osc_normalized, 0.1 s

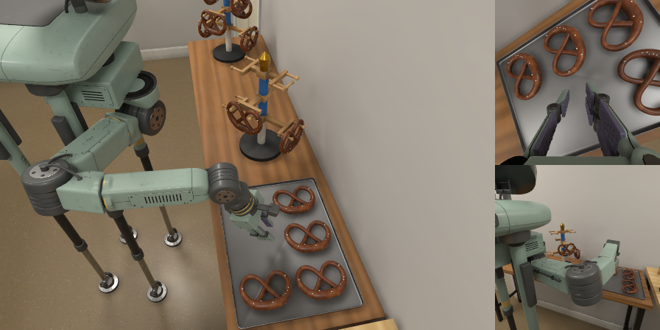R 624 -255 75, 40 14 -91, -14 -97 -21, 28. Base. Camera 636 -739 871, -8 66 -74, 99 12 0

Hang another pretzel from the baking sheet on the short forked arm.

[0.062, -0.005, -0.010, 0.076, 0.081, -0.177, 0.54, 0.000, 0.000, 0.000]
